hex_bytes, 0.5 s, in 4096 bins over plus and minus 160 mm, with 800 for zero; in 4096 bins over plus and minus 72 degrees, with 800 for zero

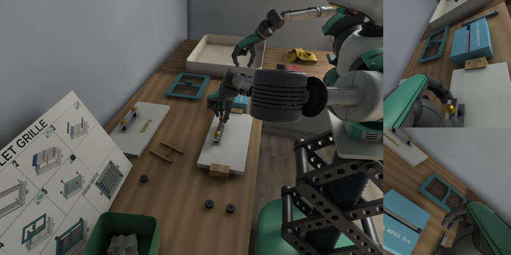R 233 483 1185, 0 100 1, -97 0 25, 34, tips 14 23 124, 24 71 126, 7 72 126, -10 40 66, -21 39 60. L 115 560 871, 1 100 -1, 33 -1 -94, 32, tips 15 -23 125, 24 -70 126, 7 -71 125, -10 -40 66, -22 -39 59. Camera 638, 0 57 82, 100 0 0

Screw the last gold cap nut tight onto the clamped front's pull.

800800800800800800A5A8008008008008008008008008008008008008008008007F98078027FD8091E2BFA7FE7C380080084C80080083F800800800800800800800
